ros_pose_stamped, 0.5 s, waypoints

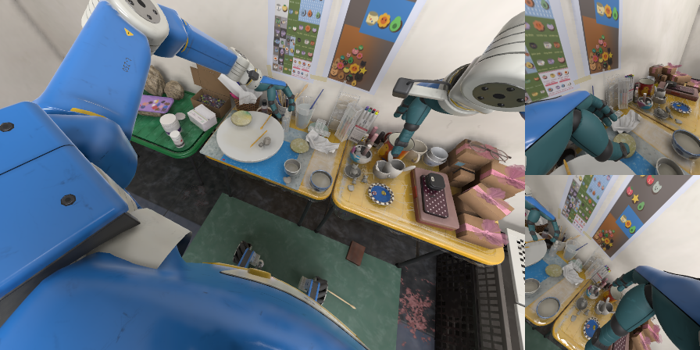R 496 -108 366, 0 0 -100, 100 0 0, 96, tips 15 -12 123, 21 106 124, 4 106 125. L 654 191 191, -28 -56 -78, -90 44 0, 44, tips 15 -17 125, 21 -76 125, 4 -77 125. Base. Camera 109 29 664, 48 22 -85, 42 -91 0
right_pose: {position: {x: 0.4962, y: -0.1084, z: 0.3662}, orientation: {x: 0.707, y: 0.707, z: 0.000, w: 0.001}}
right_gripper: {position: 0.0960}
right_thumb: {thumb_x: 0.0150, thumb_y: -0.0120, thumb_z: 0.1231}
right_index: {index_x: 0.0212, index_y: 0.1056, index_z: 0.1243}
right_middle: {middle_x: 0.0040, middle_y: 0.1063, middle_z: 0.1253}
left_pose: {position: {x: 0.6543, y: 0.1908, z: 0.1914}, orientation: {x: 0.500, y: -0.800, z: 0.174, w: 0.282}}
left_gripper: {position: 0.0441}
left_thumb: {thumb_x: 0.0151, thumb_y: -0.0175, thumb_z: 0.1245}
left_index: {index_x: 0.0209, index_y: -0.0762, index_z: 0.1252}
left_middle: {middle_x: 0.0042, middle_y: -0.0769, middle_z: 0.1253}
base: {forward: 0.0000, left: 0.0000, turn_left: 0.000}

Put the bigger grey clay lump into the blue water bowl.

right_pose: {position: {x: 0.4961, y: -0.1084, z: 0.3659}, orientation: {x: 0.707, y: 0.707, z: 0.000, w: 0.000}}
left_pose: {position: {x: 0.6237, y: 0.2108, z: 0.1727}, orientation: {x: 0.286, y: -0.939, z: 0.057, w: 0.180}}
left_gripper: {position: 0.0445}
left_thumb: {thumb_x: 0.0151, thumb_y: -0.0174, thumb_z: 0.1247}
left_index: {index_x: 0.0209, index_y: -0.0766, index_z: 0.1253}
left_middle: {middle_x: 0.0044, middle_y: -0.0773, middle_z: 0.1253}
